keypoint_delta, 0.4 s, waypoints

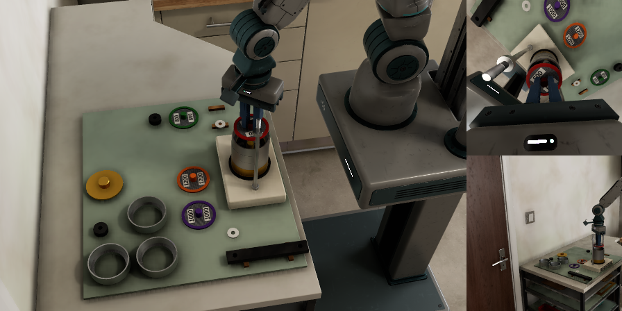R 38 886 839, 0 100 0, -90 0 43, 13. Base. Camera 1059, 0 76 65, 100 0 0

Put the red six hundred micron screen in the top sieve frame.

R500521500488500505512500494 B500500500
